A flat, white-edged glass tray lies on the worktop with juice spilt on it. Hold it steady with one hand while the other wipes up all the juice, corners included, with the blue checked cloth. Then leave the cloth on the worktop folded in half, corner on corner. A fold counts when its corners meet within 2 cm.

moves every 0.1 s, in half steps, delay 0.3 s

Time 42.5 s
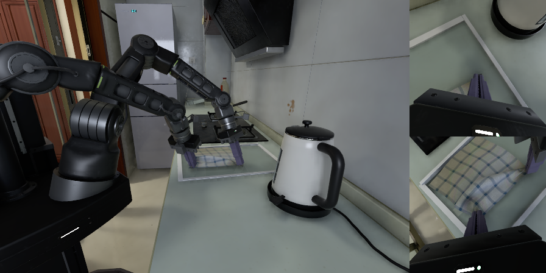C518 R486586426519591537590499456002e412495350 L535587427530593477440500420002e444478434

R496480489500502502500 L498472490498496498500
R495462483502504500500 L495454483498494498500
R492446470 L490440472499494496500
R489440456502502498500 L484434459499494496500
R483434443504500499500 L480432444497496495500
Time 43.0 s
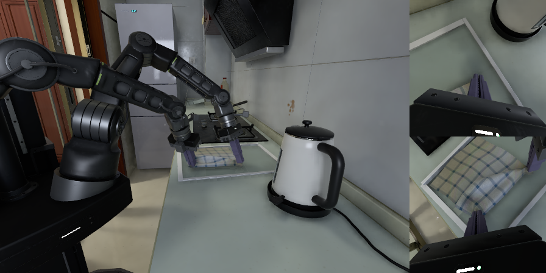C518 R486582424519591537589500455002e411491348 L535581425531592478443500418002e442474431

R478432432504498499500 L476432434495498495500
R477432428504498499500 L476430432495498495500
R479432426502498500500 L477430430495498495500
R484432423502498500500 L483432425
R490434420500498500500 L490432422497500495500
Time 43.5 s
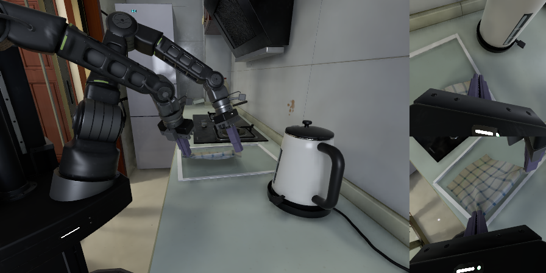C518 R482566410521589540589500455002e405475337 L530565412536590478446501416002e432464421

R497438417 L497434417497500495500
R503440415 L501436415497500495500
R505440416498500502500 L505440414496500497500
R507442414495500503500 L506444412496500497500
R508452412 L508450412496500497500
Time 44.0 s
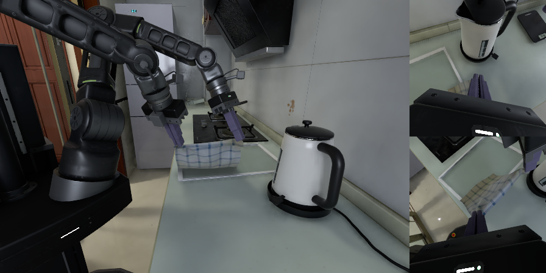C518 R479548388521589542590500456002e396461320 L528546391540588476447501415002e420462418

R510460412 L510458412
R512470409502500500500 L512468409498500498500
R512478407502500498500 L512478407
R512484407502500498500 L512484407
R512486409504500499500 L512486409
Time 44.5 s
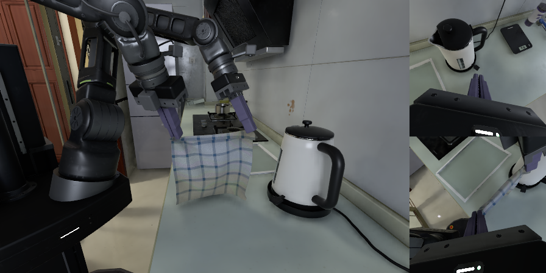C518 R481535364520589540590500456002e391457307 L530533367542587474447500415002e422459413

R514486409504500499500 L514486409
R512486409502500498500 L512486409
R511490419502500498500 L509486418
R508490433 L508488433
R505492452 L505492452
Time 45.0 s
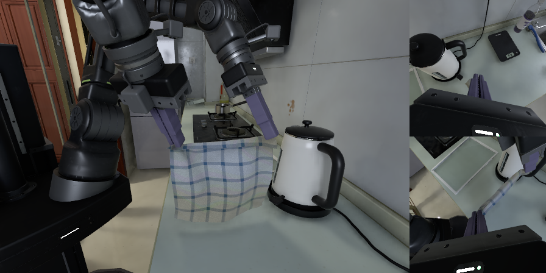C518 R486530338521588544590500456002e389456296 L534529341542587474447500415002e434456405

R502494472500500498500 L500494472
R498496488 L498494488
hold
L498498500
hold
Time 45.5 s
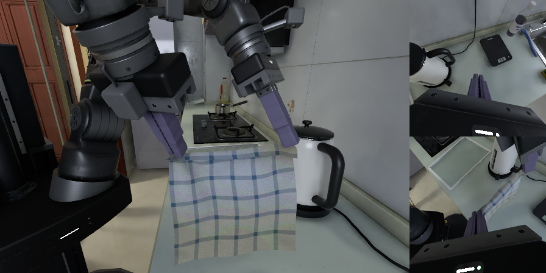C518 R488529324522587545590500456002e389457290 L536527327542587474447500415002e442455398

hold
hold
hold
hold
hold
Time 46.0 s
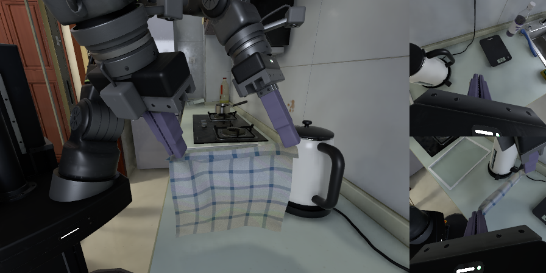C518 R488529324522587545590500456002e389457290 L537527327542587474447500415002e443455397

hold
hold
hold
hold
hold
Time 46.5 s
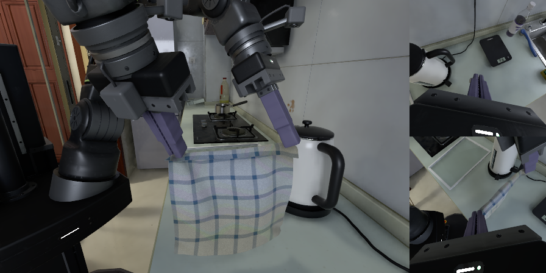C518 R488529324522587545590500456002e389457290 L537527327542587474447500415002e443455397

hold
hold
hold
hold
hold
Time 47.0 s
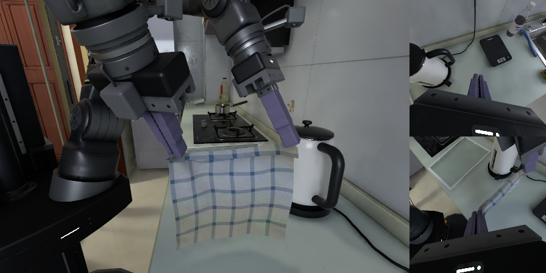C518 R488529324522587545590500456002e389457290 L537527327542587474447500415002e443455397

hold
hold
hold
hold
hold
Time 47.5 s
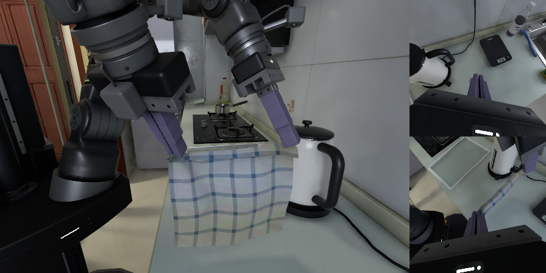C518 R488529324522587545590500456002e389457290 L537527327542587474447500415002e443455397

hold
hold
hold
hold
hold
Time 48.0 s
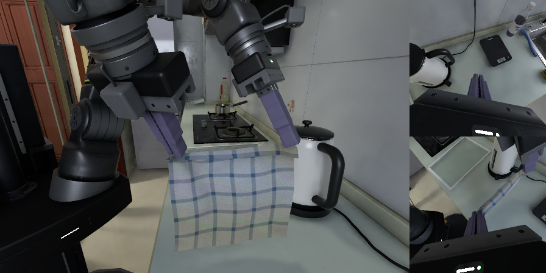C518 R488529324522587545590500456002e389457290 L537527327542587474447500415002e443455397

hold
hold
hold
hold
hold
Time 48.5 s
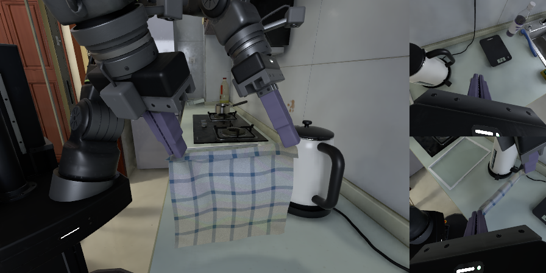C518 R488529324522587545590500456002e389457290 L537527327542587474447500415002e443455397

hold
hold
hold
hold
hold
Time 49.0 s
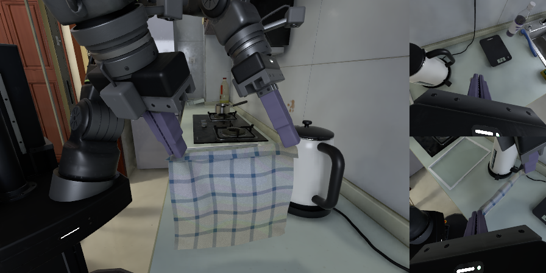C518 R488529324522587545590500456002e389457290 L537527327542587474447500415002e443455397

hold
hold
hold
hold
hold
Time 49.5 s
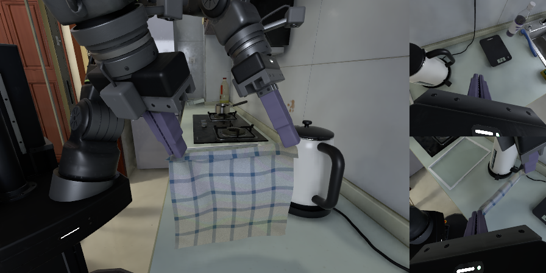C518 R488529324522587545590500456002e389457290 L537527327542587474447500415002e443455397

hold
hold
hold
hold
hold
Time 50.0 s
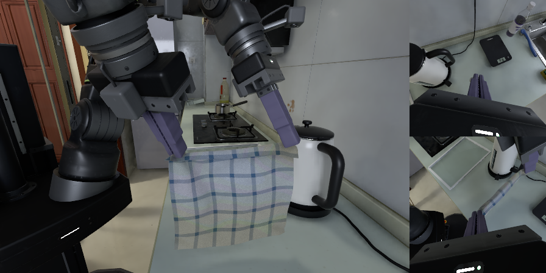C518 R488529324522587545590500456002e389457290 L537527327542587474447500415002e443455397

hold
hold
hold
hold
hold
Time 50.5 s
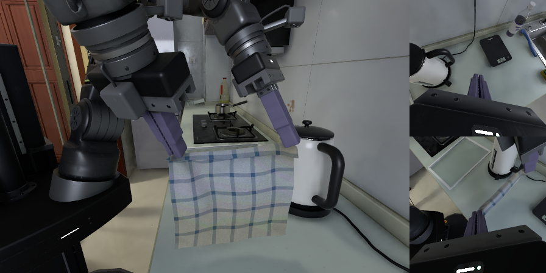C518 R488529324522587545590500456002e389457290 L537527327542587474447500415002e443455397

hold
R497506506500500502500 L495506505
R496516514498500502500 L494516513502500502500
R494530525496500501500 L496528526503500505500
R492540537496500501500 L494540538503500505500
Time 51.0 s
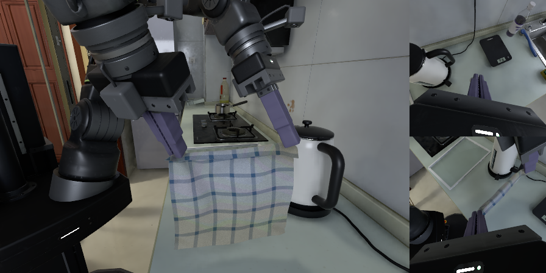C518 R488529324522587545590500456002e389457290 L536527327542587474447500415002e443455397

R490548549496502501500 L490548551501500504500
R489552559496502501500 L489550559502500502500
R488552565 L488552565
R490552567 L489550569
R489550569 L489550569
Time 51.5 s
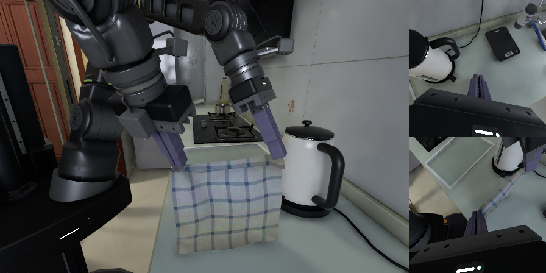C518 R486539334520589541590500456002e391457294 L535538337539589475447500415002e441455399

R487548569 L489548569
R487548569 L487548569
R490548567 L487548569
R490548563 L490548563
R490546553500500500500 L492546553502500500500
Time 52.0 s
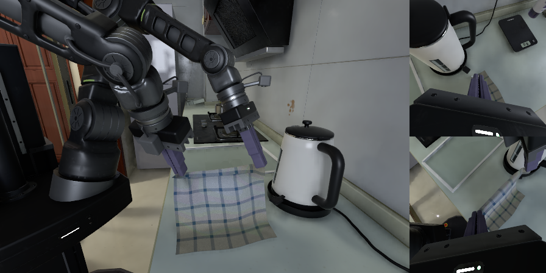C518 R484554353520589541590500456002e396459301 L533553356539589476447500415002e437456403

R494540527 L496540528502500502500
R498532498498500500500 L498532500502500502500
R502524464496500501500 L501524466504500503500
R504520438495500503500 L506518438503500505500
R508518422495500503500 L508518424503498505500
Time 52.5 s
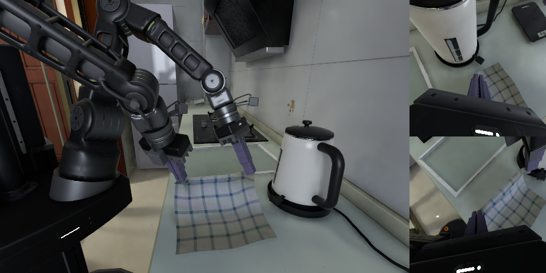C518 R483567366520589540590500456002e402463309 L531565369538589476447499415002e438456405

R508522420493500503500 L508520420503500505500
R507522430493500503500 L507522430503500505500
R505522442 L503522442
R502516460496500501500 L502514460502500502500
R500510476 L500508474
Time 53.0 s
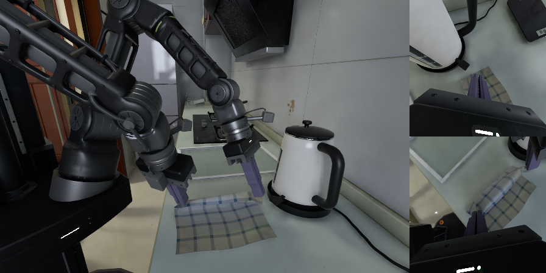C518 R485573348517592536590500456002e405464304 L534572351533592479447500415002e450457396

R500504490
L498500498
R498498500 L498498500
hold
hold
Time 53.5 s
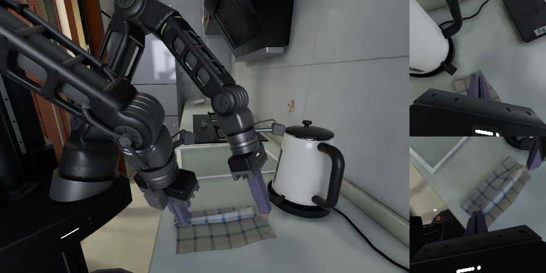C518 R486577340516593534590500456002e407466301 L534575343532593480447500415002e457458390

R501502494502498498500 L500502498500498500500
R504508486505496497500 L507510495500496500500
R507516479509494495500 L514520488500494500500
R510522475511492496500 L516526486500492498500
R507524479509494497500 L510528489500492498500
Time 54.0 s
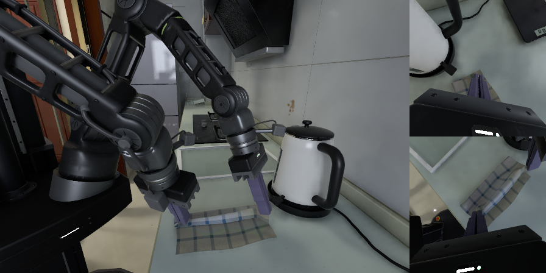C518 R486578339517592535590500457002e407466300 L535576343532593481448500415002e457458390

R500524488506496499522 L503526494500496500522
R493522495502498498500 L496522501
R488520498 L491518503
R490512498 L490510502
R494504497 L492506501
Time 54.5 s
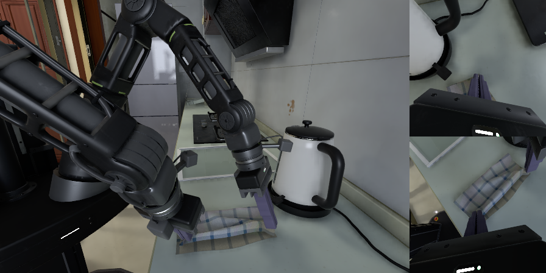C518 R488584334517589542592501462002e411471292 L538584340532593483452500412002e464461384

hold
R498498500
L498496500
hold
hold
